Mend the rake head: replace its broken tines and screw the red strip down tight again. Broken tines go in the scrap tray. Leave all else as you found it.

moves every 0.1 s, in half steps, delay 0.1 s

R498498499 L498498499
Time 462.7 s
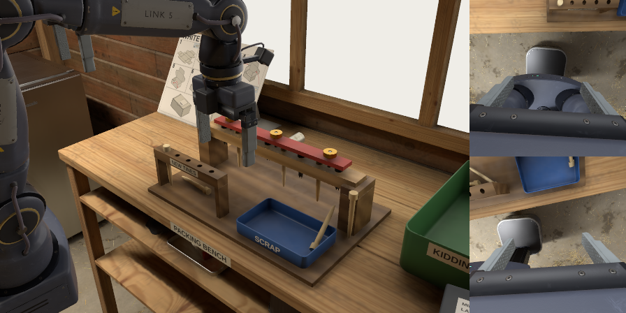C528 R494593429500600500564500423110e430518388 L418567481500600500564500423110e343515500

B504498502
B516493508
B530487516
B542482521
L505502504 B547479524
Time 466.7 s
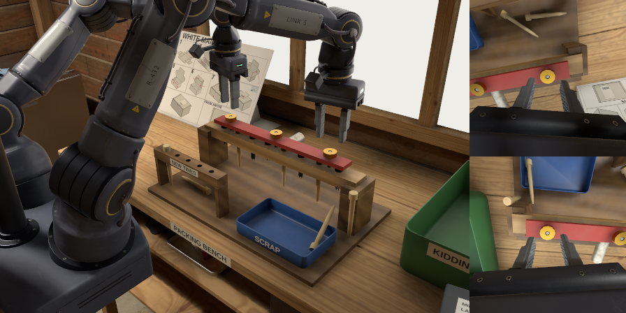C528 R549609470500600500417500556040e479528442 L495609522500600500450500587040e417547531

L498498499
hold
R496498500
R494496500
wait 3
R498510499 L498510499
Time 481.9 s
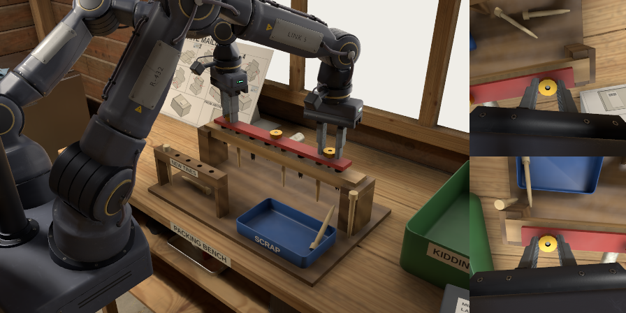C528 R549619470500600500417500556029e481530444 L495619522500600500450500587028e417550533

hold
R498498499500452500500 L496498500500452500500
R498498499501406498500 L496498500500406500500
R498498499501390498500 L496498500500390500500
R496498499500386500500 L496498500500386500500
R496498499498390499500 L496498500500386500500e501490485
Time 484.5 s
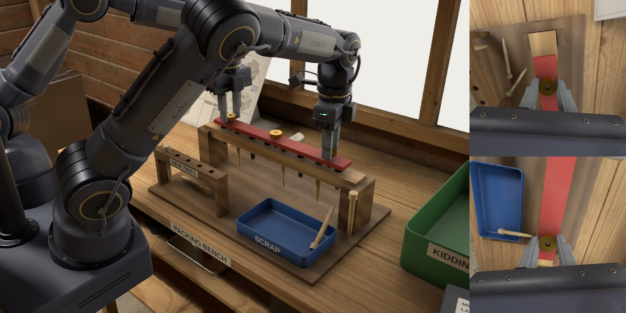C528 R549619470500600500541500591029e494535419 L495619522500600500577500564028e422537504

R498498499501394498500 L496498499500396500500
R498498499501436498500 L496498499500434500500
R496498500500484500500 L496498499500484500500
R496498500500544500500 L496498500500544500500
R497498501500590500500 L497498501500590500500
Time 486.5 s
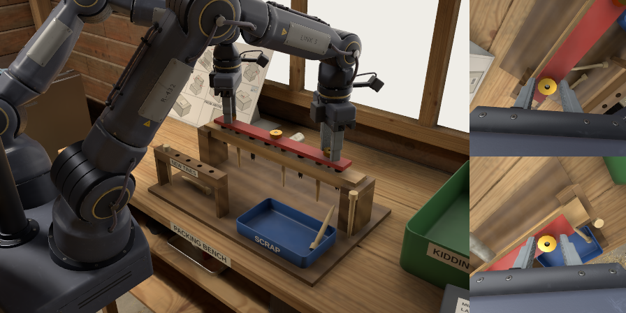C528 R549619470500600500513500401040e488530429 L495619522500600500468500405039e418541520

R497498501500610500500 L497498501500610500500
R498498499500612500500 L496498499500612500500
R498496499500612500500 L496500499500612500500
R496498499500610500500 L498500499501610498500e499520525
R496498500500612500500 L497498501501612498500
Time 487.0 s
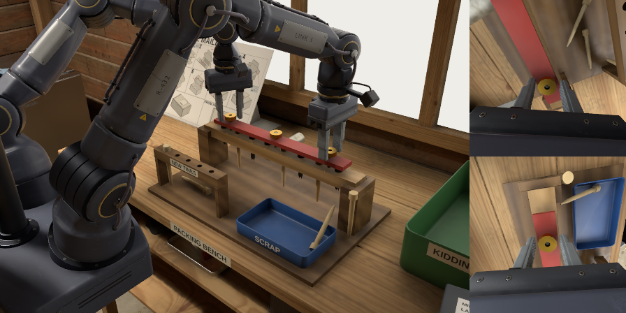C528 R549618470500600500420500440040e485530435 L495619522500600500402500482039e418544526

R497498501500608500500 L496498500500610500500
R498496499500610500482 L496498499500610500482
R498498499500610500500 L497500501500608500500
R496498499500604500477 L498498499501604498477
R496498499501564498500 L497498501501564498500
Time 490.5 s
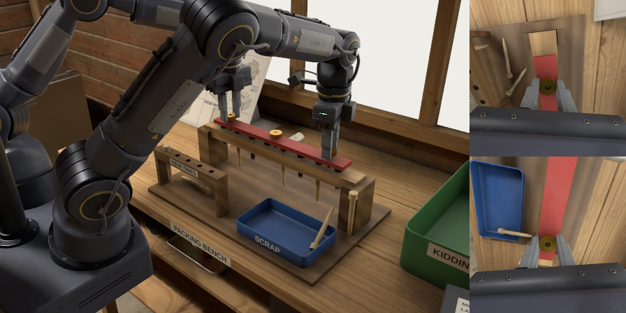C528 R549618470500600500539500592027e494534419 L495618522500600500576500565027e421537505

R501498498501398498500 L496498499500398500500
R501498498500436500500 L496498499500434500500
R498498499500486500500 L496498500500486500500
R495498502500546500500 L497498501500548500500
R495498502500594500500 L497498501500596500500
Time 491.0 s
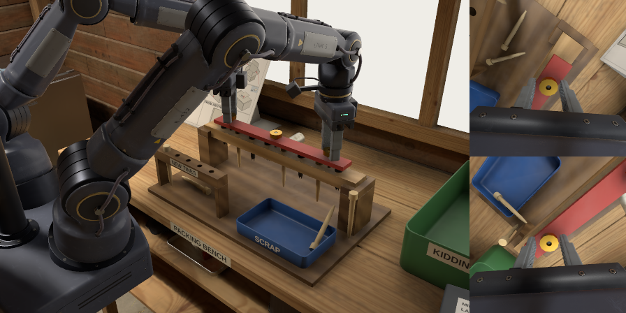C528 R549618470500600500488500599039e496536417 L495618522500600500533500595039e423537499

R497498501500616500500 L497498501500614500500
R498498499501618498500 L496500500500616500500
R498498499500618500500 L496498499500618500500
R496498500502618501500 L496498499500620500500
R496498500500616500500 L497498501500618500500
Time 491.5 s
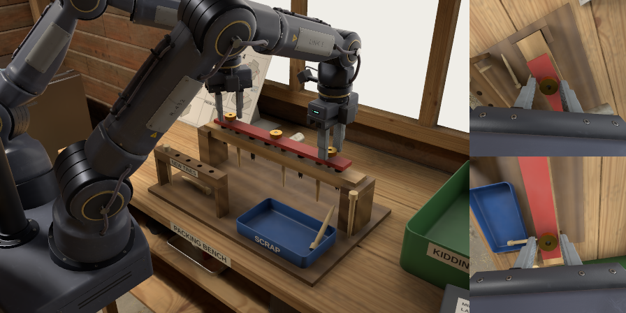C528 R549618470500600500582500558039e493534421 L495618522500600500599500516039e421537507

R496496499500618500500 L497498501500618500500
R498498499500616500500 L497498501500616500500
R498498499500616500500 L496498499500616500500
R497498501500620500500 L496500499500618500500
R496498500500620500500 L497500501500618500500
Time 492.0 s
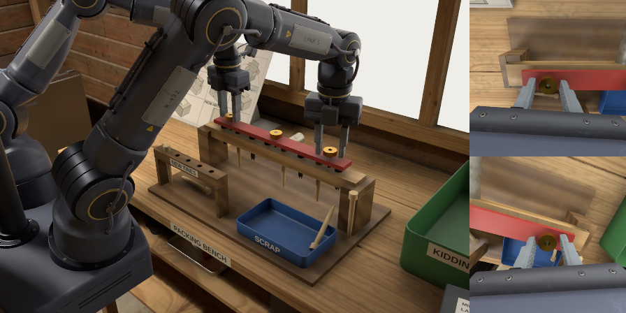C528 R549618470500600500588500452039e490532425 L495618522500600500557500418039e419539514

R496498499502618501500 L497498501500618500500
R498498499502618501500e495498513 L498498499500620500500
R498498499500618500500 L496500499500620500500
R497498501500620500500 L496500499500618500500
R496498500500616500500 L496498500500616500500
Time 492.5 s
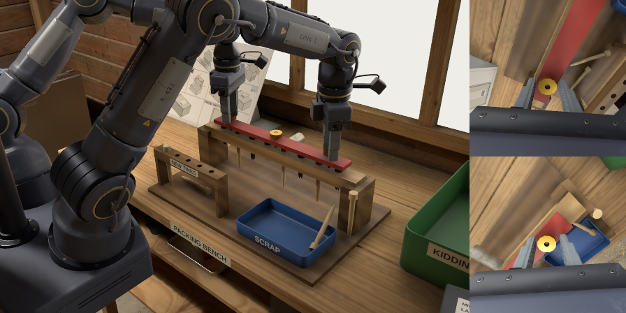C528 R549618470500600500495500400039e488530430 L495618522500600500451500413039e418542522

R496498499500618500500 L497498501500618500500
R497498501502618501500 L498498499501618498500
R497498501502616501483 L496498499501616498483e498520527
R496498499500616500500 L496498500500616500500
R496498499500608500478 L497500501500608500478
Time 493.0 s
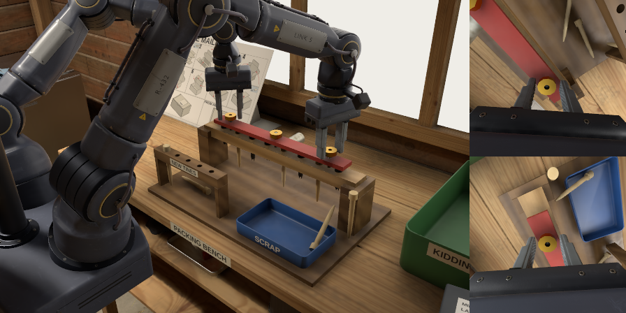C528 R549618470500600500408500462039e484530436 L494618522500600500400500506039e417546528

R497496501500566500500 L498498499500566500500
R498496499500522500500 L494500498500522500500
hold
hold
hold
R498498499500450500500 L494500498500450500500
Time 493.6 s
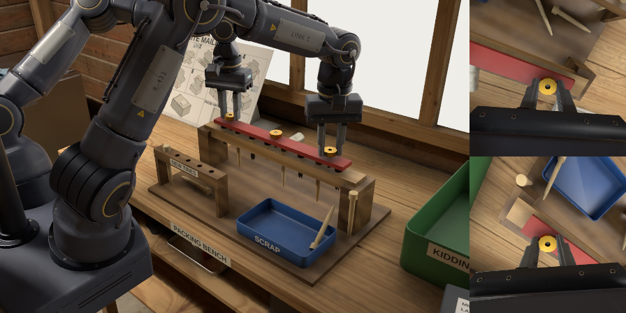C528 R549618470500600500400500502027e483530440 L495618522500600500411500546027e417548531

R498498499500400500500 L494500498500400500500
R496498499501384498500 L496500499500382500500
R496498499501382498500 L496500499500378500500
R496498499500382500500 L496500499498378499500
R496498499500384500500 L496500499497382501500
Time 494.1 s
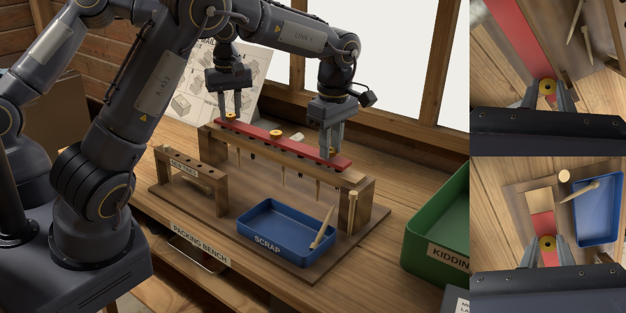C528 R549618470500600500430500428027e485530434 L495618522500600500406501467027e417544526

R496498499500384500500 L496500499498384499500
R496498499501382498500 L496500499500384500500
R496498499501384498500 L496500499500384500500
R496498499500382500500 L496500500498382499500
R496498499500382500500 L496500500498382499500
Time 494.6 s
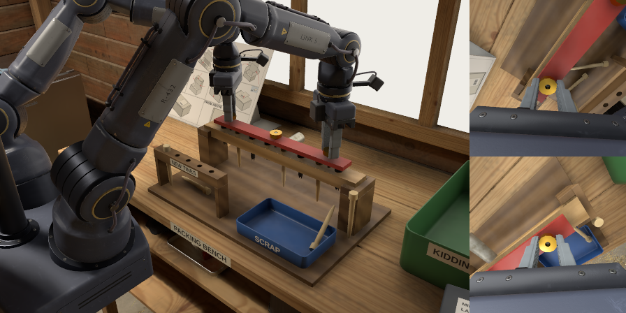C528 R549618470500600500533500406027e488531428 L495618522500600500488500401027e418540519

R496498499500384500500 L496500500500382500500e506496483
R496498499501384498500 L496500500500384500500
R497498497501382498500 L496500500498382499500
R497498497500382500500 L496500500498382499500
R497498497498382499500 L496500500498382499500
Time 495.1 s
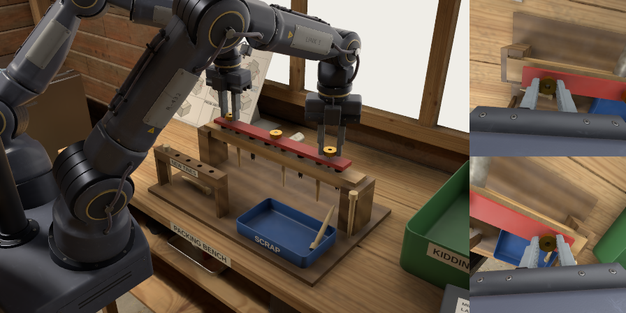C528 R549618470500600500599500489027e491532423 L495618522500600500584500446027e419538513

R497498497501380498500 L496500500498380499500
R496498499501384498500 L496500500500382500500
R498498499498384499500 L496500500500382500500
R498498499498380499500 L496498500500380500500
R496494499500384500500 L496496500500386500500
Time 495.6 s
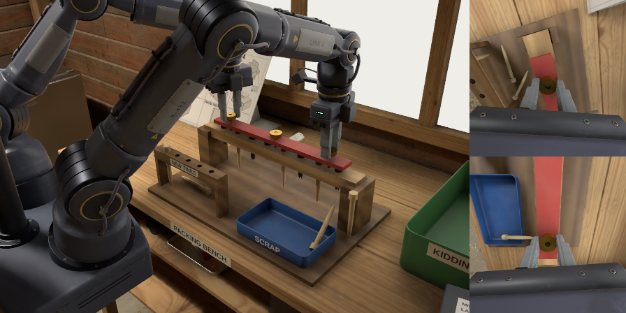C528 R549618470500600500553500585027e494535419 L495618522500600500584500554027e421537505

R496492499501390498500 L496494500500390500500
R498494499501434498500 L496496499500432500500
R498496499500478500500
L496498500500498500500
hold
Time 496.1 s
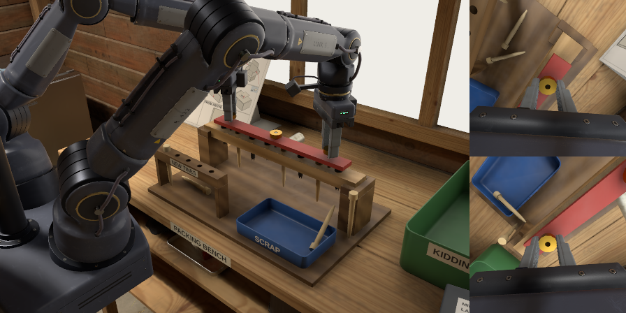C528 R549617470500600500481500598027e496536416 L495618522500600500526500597027e422537499

R498496499 L496494500
R497480501 L494482500
R499464504 L492470505
R508466518501498498500 L477476521
R518482537500494500500 L463492542
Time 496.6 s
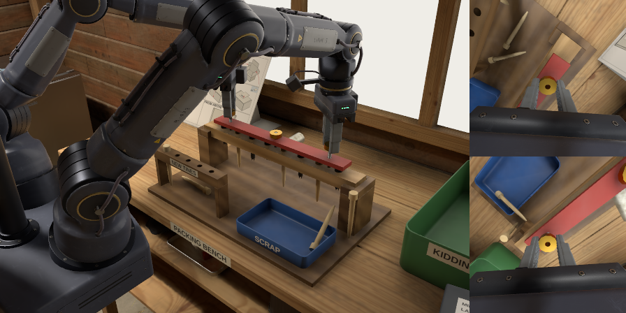C528 R550614470500600500481500598027e495535416 L494614523500600500526500597027e421536499

R533516561498492499500 L445512567500498500500
R541552575498490499500 L433528584
R536584564500490500500 L426540590
R526604546501494498500 L428550584500498500500
R516618527 L438572571
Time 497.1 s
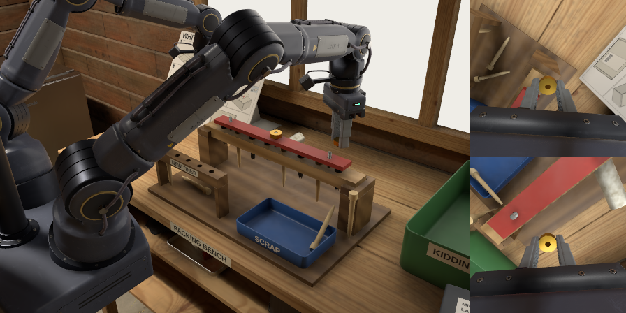C528 R558622485499600499474501597027e505548430 L480619541500600500525500597027e414532508

R507620515 L449594558
R502604505 L466606539
R499584502 L479612522
R498556499 L488602510
R498530499501500498515 L495578502
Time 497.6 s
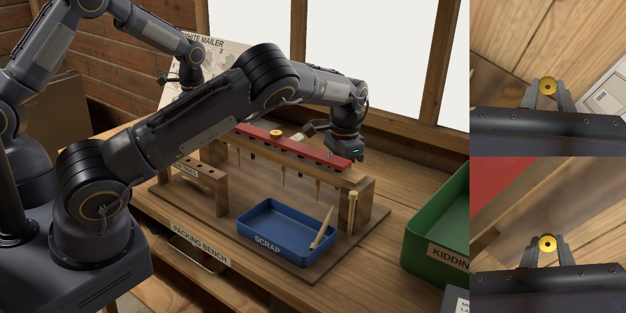C528 R561652490500600499473501596027e512563436 L468645555500600500524500597027e417539519

R496512499 L496554499
L496532499500500500515
L498512499
hold
hold
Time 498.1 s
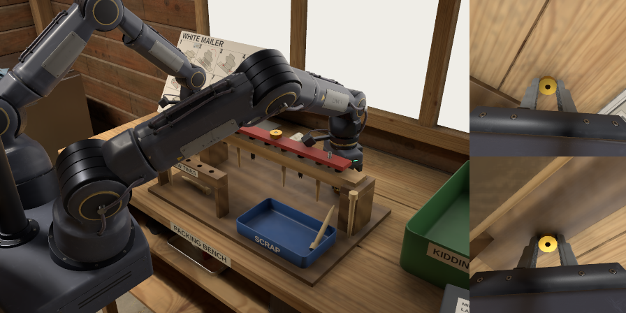C528 R561656490501600500473501596038e513564437 L468659555499600500525500597029e422546521

hold
hold
hold
R498480499 L498482499501500498510
R498460499500500500497 L498460499
R496428500 L498426495
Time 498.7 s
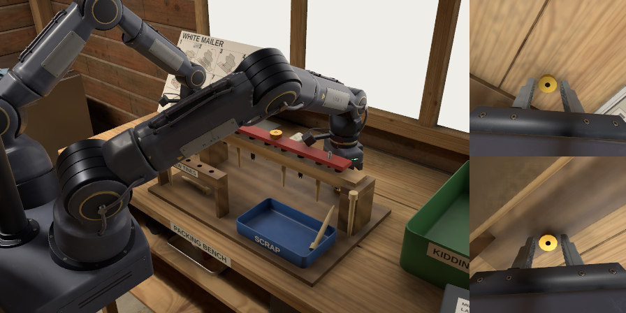C528 R561652490501600500473500596042e512562436 L468655555500600500524500597042e420543520

R491404501 L502404490500502500500e465458485
R480386503 L506402483498518499500
R466394505500504500500 L508420477497540497500
R463414508500526500500 L508442479496570492500
R466442505499552502500 L506462483495596490500
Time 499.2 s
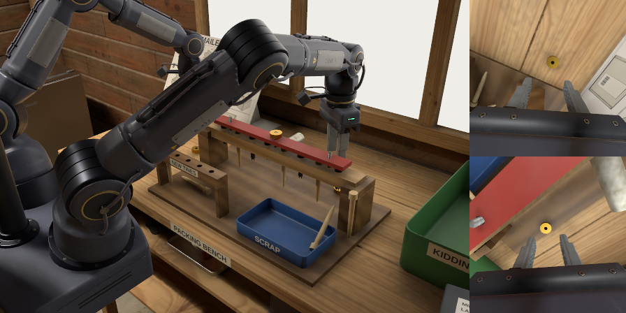C528 R557628490501600500476500597039e506551433 L470634551502600499545500590052e412534518

R473466505499580502500 L506472485496606488500
R480480503500596500500 L507472486497606484500
R480484501500604500500 L507470481500608483500
R480484501502608501500 L508470479501608481500
R480484501502608501500 L510468478504608478500
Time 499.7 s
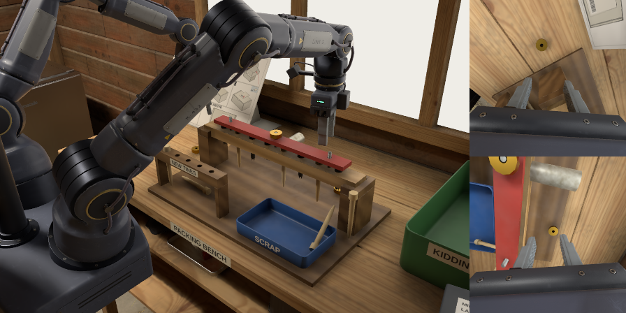C528 R550620492500600500556500583039e500543435 L472626546510599490599491510052e402532525

R482484502500606500500 L510468478506606477500
R480484503500606500500 L512468474507606475500
R478486502500608500500 L512468474510606474500
R478486502500608500500 L510468474510606472500
R478486502500604500500e485488507 L510470474513602471500
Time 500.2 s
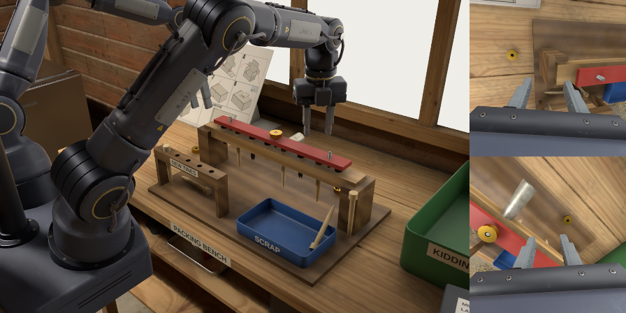C528 R545617492501600500600499496039e493537437 L476617540519596482557474422052e394532532

R475488504500604500500e483488506 L512468474514602467500
R475488504500606500500e479484511 L512468473517604466500
R475488504502608501500e475484514 L510468474520602465500
R474488501502606501500 L509470476520596465500
R471490502500606500500 L508474479517578470500
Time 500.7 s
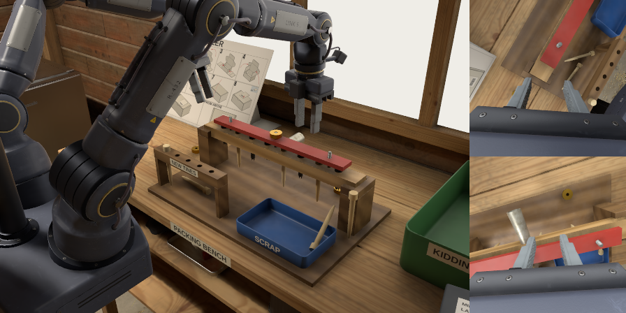C528 R539614493501600500551500414039e487532439 L479609533527593474461486409052e388534538

R473490503500606500500 L506480485513556477500
R473490503502606501500 L503490491507530488500
R471490502502606501500
R469490503500608500500 L499498497
R471490504500608500500
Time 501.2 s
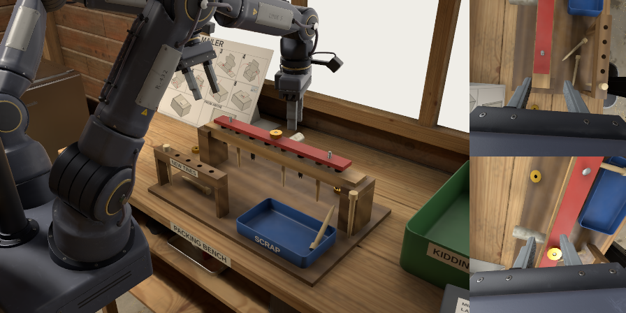C528 R532611494501600500454500411039e479528442 L481606531530591471430500428052e386536541

R473492505500604500500
R471492504500606500500
R471492502500606500500
R471490502502604501500
R476492502502584501500
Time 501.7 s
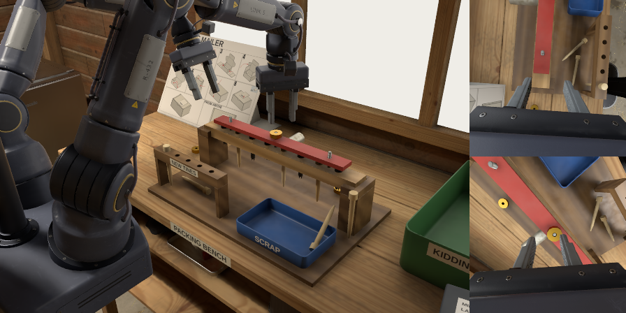C528 R525609496500600500400500491039e470525446 L481606531530591471431500428052e386536541

R485494501500558500500
R492498499500530500500
R496498499500510500500
R499498497
hold
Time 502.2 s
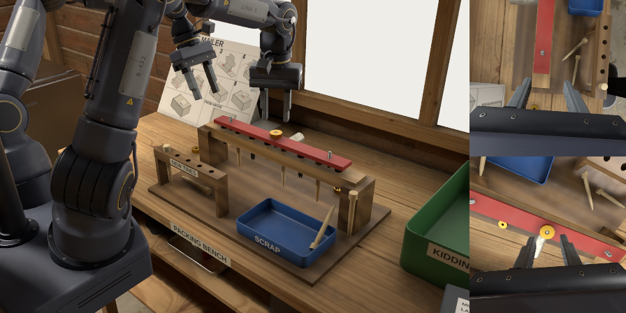C528 R522608496500600500404500528039e466524447 L481606531530591471431500428052e386536541

R498502499
R499512497
R499522497
R499534497
R500542496
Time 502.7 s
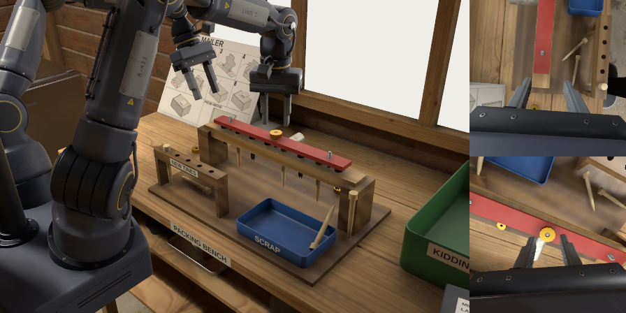C528 R522612496500600500404500528039e466524448 L481606531530591471431500428052e386536541

R499536497
R498524499
R497512497
R499502497
hold
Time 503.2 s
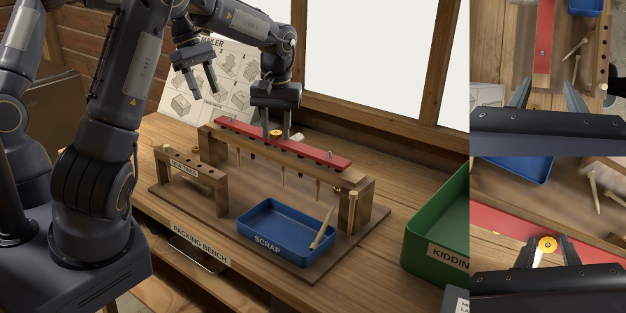C528 R522620496500600500404500528039e468526450 L481606531530591471431500428052e386536541

R498498499500500500479
hold
hold
hold
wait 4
R498498499500454500500
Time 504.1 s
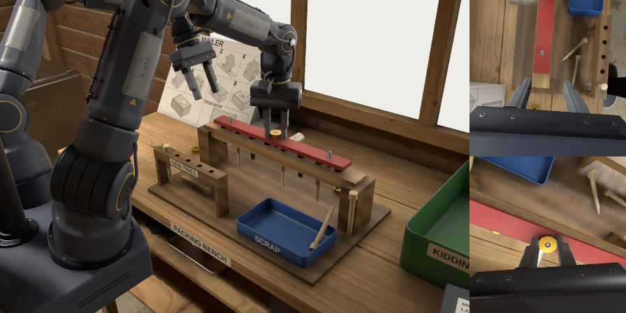C528 R522620496500600500404500528028e468526450 L481606531530591471431500428052e386536541

R498498499500406500500
R498498499500388500500
R499498497500388500500
R499498497500390500500
R497498497500390500500
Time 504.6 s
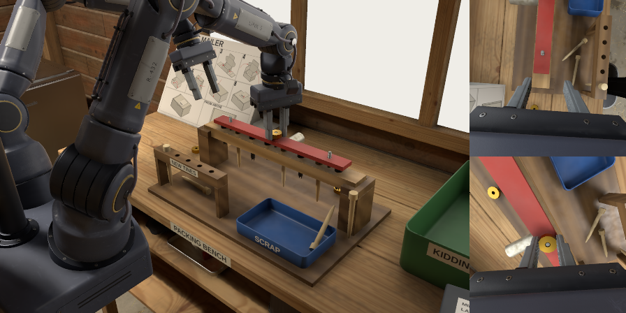C528 R522620496500600500412500453027e473526445 L481606531530591471431500428052e386536541

R496498499500390500500
R496498499500388500500
R497498497500388500500
R497498497498390499500
R497498497498388499500
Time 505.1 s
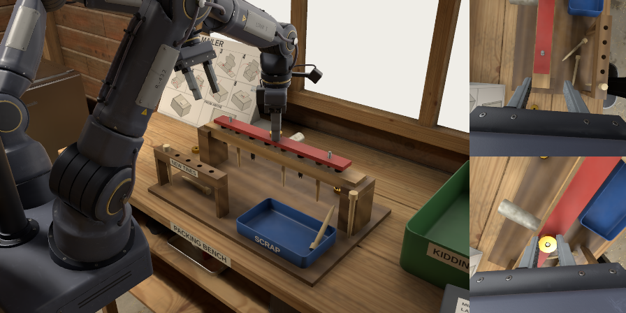C528 R522619496500600500497500400027e478527440 L481606531530591471431500428052e386536541

R497498497498390499500
R497498497498388499500
R497498497498390499500
R497498497498390499500
R497498497498388499500
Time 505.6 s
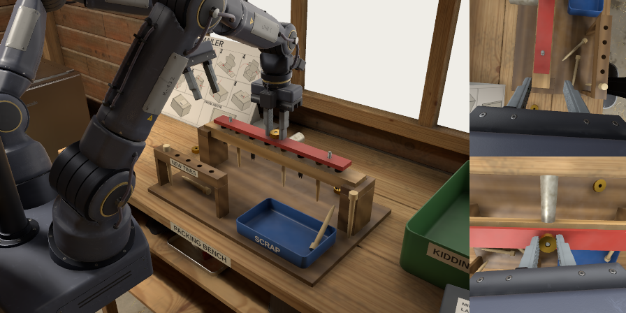C528 R522619496500600500586500448027e483528435 L481606531530591471431500428052e386536541

R497498497498386499500
R498498495498390499500
R498498495500390500500
R500498496500390500500
R500498496500390500500
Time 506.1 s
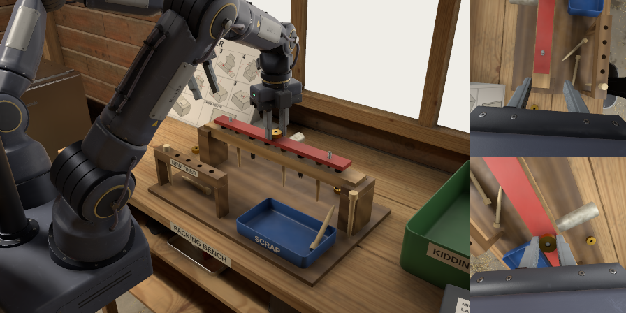C528 R522619496500600500587500550027e488531431 L481606531530591471431500428052e386536541

R499498497500390500500
R499498497500388500500
R499498497500388500512
R499498497500388500500
R499498497500398500500
